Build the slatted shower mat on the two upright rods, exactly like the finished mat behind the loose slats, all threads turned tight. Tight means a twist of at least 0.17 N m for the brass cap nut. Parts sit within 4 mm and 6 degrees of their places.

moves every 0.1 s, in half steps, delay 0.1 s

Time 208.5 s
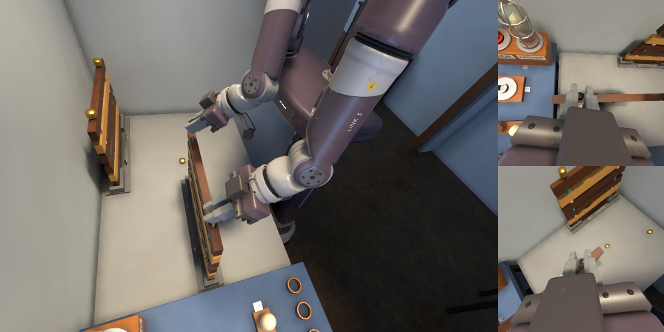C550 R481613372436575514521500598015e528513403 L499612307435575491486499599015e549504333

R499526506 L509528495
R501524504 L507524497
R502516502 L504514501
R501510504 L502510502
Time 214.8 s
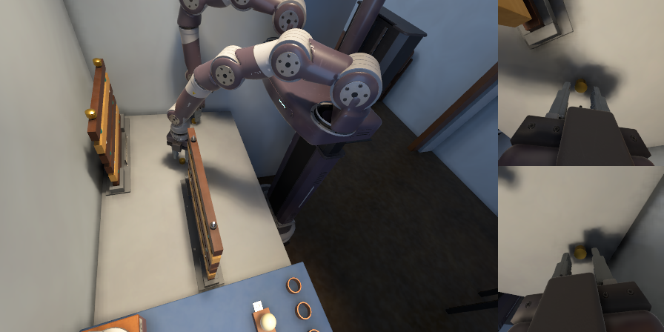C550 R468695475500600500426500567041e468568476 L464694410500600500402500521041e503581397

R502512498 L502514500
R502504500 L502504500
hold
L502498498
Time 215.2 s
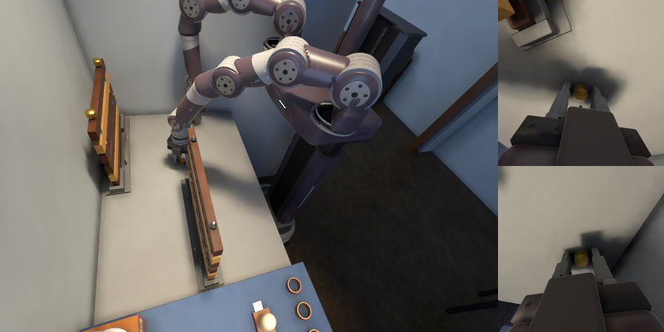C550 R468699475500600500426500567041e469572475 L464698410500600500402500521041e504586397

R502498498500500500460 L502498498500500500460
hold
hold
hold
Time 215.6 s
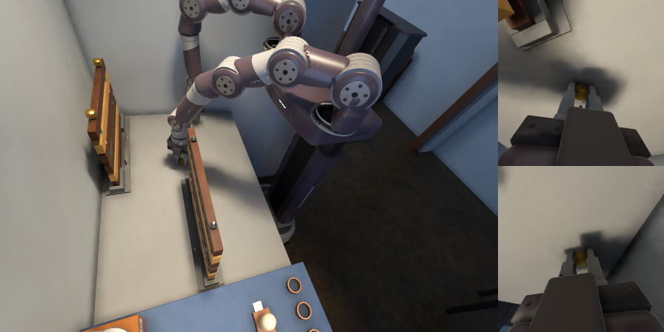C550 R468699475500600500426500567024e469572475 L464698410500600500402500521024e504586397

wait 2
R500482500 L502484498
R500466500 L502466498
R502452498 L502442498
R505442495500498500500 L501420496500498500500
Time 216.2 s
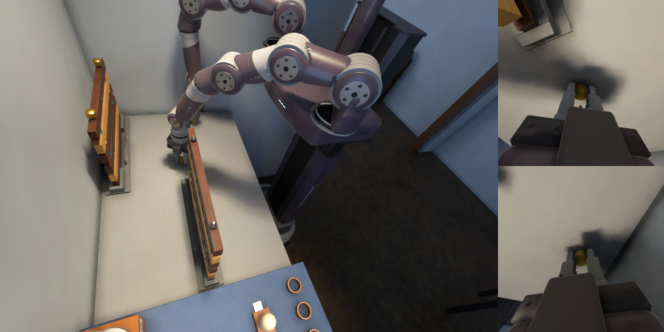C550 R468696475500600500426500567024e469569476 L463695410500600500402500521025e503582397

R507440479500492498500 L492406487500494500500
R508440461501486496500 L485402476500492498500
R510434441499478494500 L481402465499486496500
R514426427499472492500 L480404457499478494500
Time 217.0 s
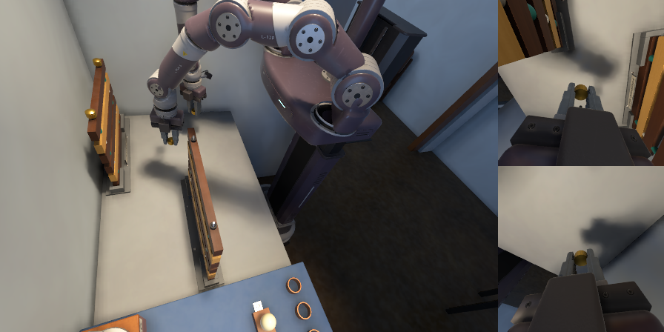C550 R472665452508600501408507539024e473536450 L457653395504600500400504496025e502543386

R515428421501464494500 L498418431500470502500
R513428421501464496500 L504422426499470506500
R515426419498466498500 L513430421499470508500
R513426419498466498500 L522438418499472508500
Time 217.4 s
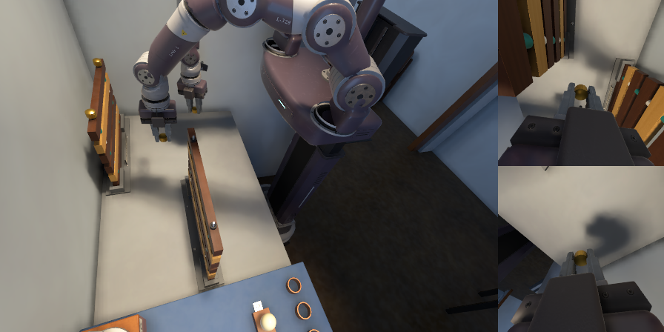C550 R475651437511599505402510516024e481525439 L456638382502600501403502476025e505532379

R513426419498468500500 L532446416499472508500
R511426419498468502500 L541452413497472506500
R512432417496468501500 L549460414498472502500
R512436413496468501500 L554466415500474498500
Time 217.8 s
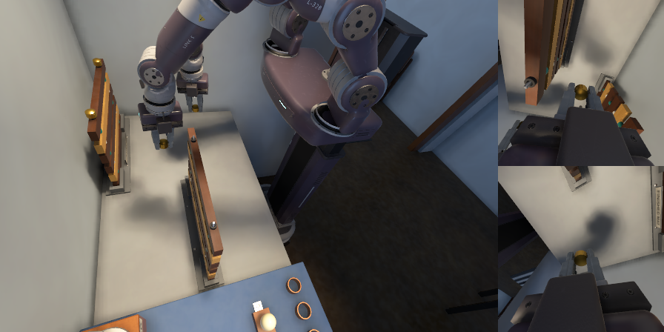C550 R478635419509599506401509491024e494513430 L463626363495600500410496456025e513519368

R515446405498468502500 L558472415501474496500
R518456402498468502500 L560474416499474494500
R518460400495470503500 L562478416499474494500
R518464400493472503500 L566482418501472496500
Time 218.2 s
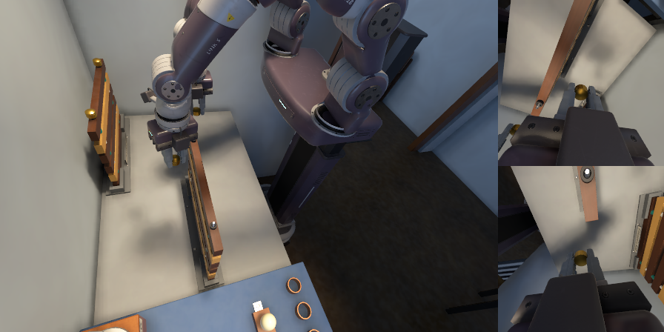C550 R482622396505600506407507464024e507508421 L477619342497600500423498437025e524510356

R517470407491476505500 L568484421500470498500
R515476421489482507500 L570484421498470498500
R510486445491488505500 L570484421498470498500
R504494468495486503500 L567486425498470498500
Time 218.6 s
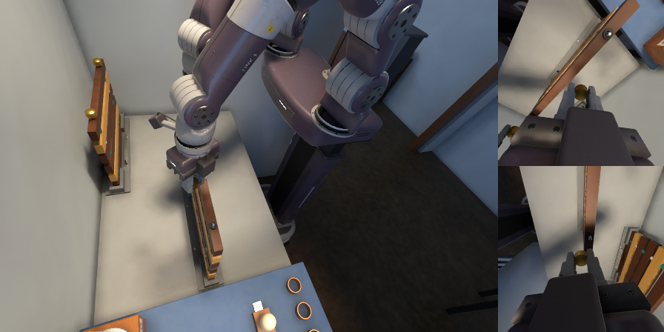C550 R485616379501600502413502450024e511508416 L490616326498600500436499423025e531507349

R502498488498460502500 L560490434498472498500
R500498498500428500500 L552492445498476498500
R500498502500414500500 L538498463498484498500
R501498504500414500500 L521504481500486498500
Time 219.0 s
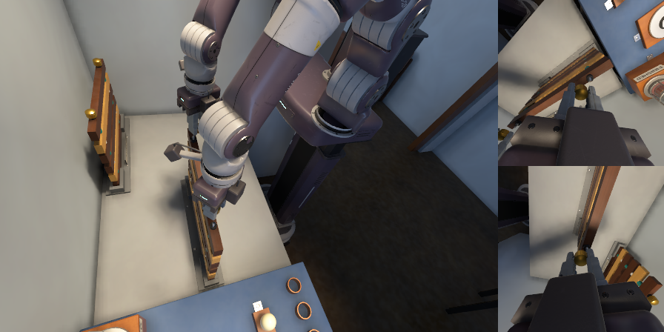C550 R486616374500600500434500425024e512509415 L503614311499600500454500411025e538506342

R501498504500414502500 L509504493500462498500
R500498502500412502500 L504500499498436500500
R502498502500412500500 L502498502498426500500
R501498504500412500500 L502496502500424500500
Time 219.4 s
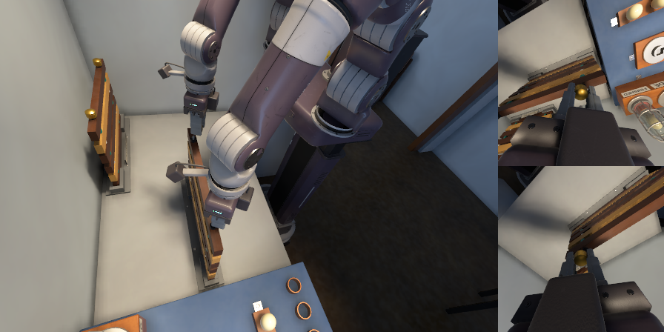C550 R486616374500600500495500400024e512509415 L506615308500600500482500402025e539506340

R501498504500412500500 L502496502500422500500
R502498502500420500500 L502498502500428500500
R502498502500450502500 L501498504500456500500
hold
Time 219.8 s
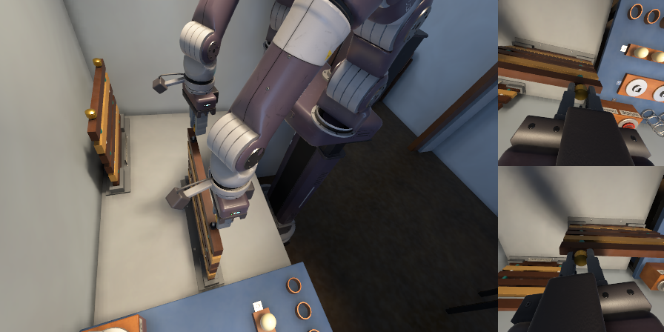C550 R486616374500600500560500420024e512509415 L506615308500600500542500409025e539506340

R502498502500498500500
hold
hold
hold
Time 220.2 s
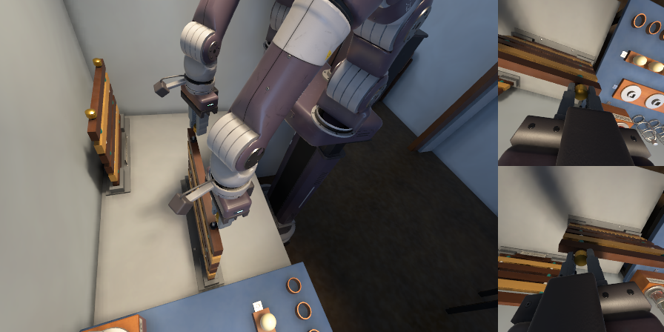C550 R486616374500600500563500422024e512509415 L506615308500600500544500410025e539506340

hold
R501498504
R501498506 L501496506
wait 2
L502498502
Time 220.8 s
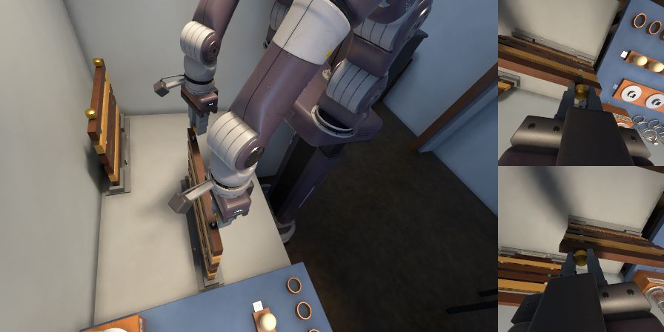C550 R486616375500600500563500422024e512509415 L506615309500600500544500410025e539506341

hold
R498500500 L496500499
R491502495 L486502498
R487508492 L484506498
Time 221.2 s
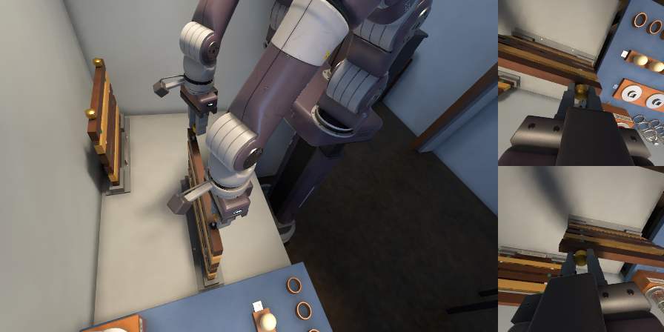C550 R485616374500600500563500422024e511510414 L504616308500600500544500410025e538507340

R491514495 L488512498
R496514499 L494514499
R500510502 L500510502
R502508502 L504508503
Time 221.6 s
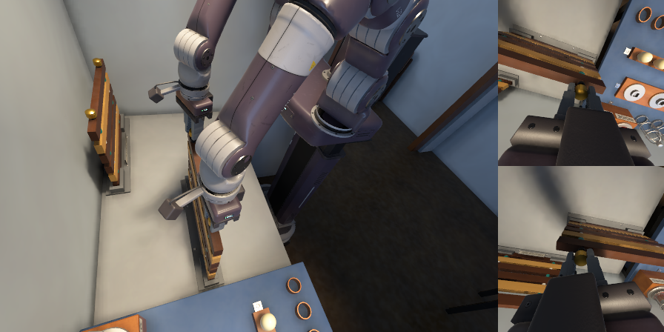C550 R483619373500600500563500422024e510512413 L502619307500600500544500410025e536509339

R502508502 L503508505
R502510502 L502508502
R502510502 L500510502
R502506502500524500500 L502506502500524500500
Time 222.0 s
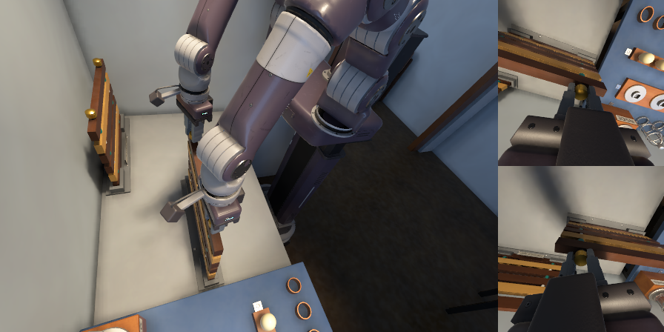C550 R483622372500600500563500422024e509514412 L502621307500600500544500410025e535511338

R501504504500566500500 L502504502500566500500
R501504504500596500500 L502504502500596500500
R501504504500606498500 L502504502500606500500
R501504504498608498500 L502504502500608500500
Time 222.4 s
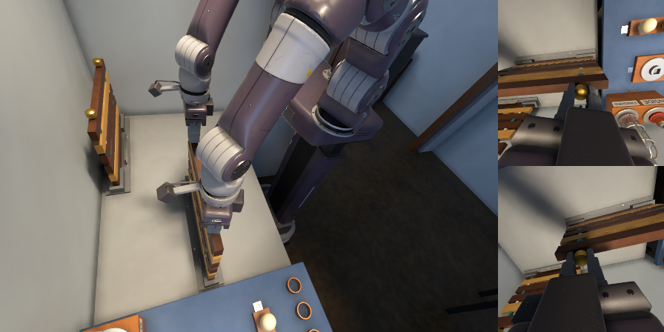C550 R483622372500600500514500401024e509514412 L503621307500600500492500400025e535511338

R501504504498608500500 L502504502500608500500
R501504504500608500500 L502504502500608500500
R501504504500608498500 L502504502500608500500
R501504504498608498500 L502504502500608500500
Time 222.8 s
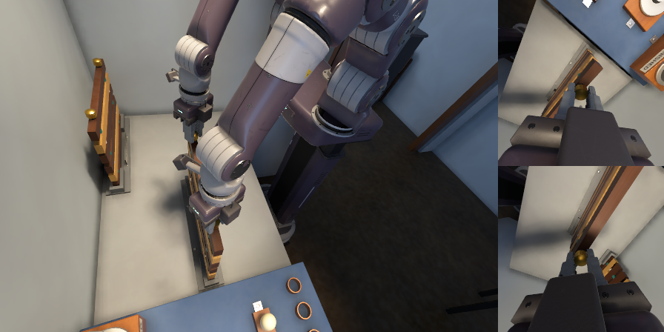C550 R483622372500600500437500422024e509514412 L502621307500600500422500438025e535511338

R503504505498608500500 L502504502502608500500
R503504505500608500500 L502504502502606500500
R503504505500606498500 L502504502500606500500
R503504505500606498500 L502504502500608500500
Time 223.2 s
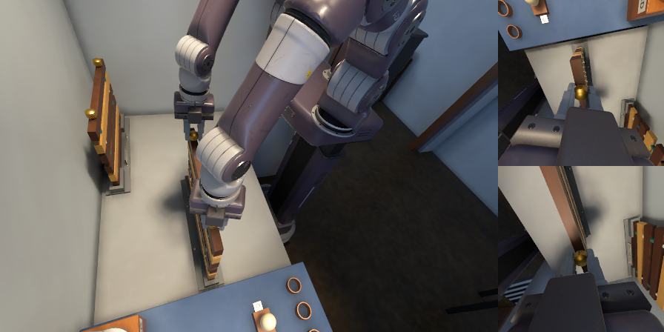C550 R483622372500600500400500503024e509514412 L502621307500600500403500524025e535511338

R503504505500608498500 L502504502500608500500
R503504505498608498500 L502504502500608500500
R501504504498608498500 L502504502500608500500
R501504504498608498500 L502504502500608500500
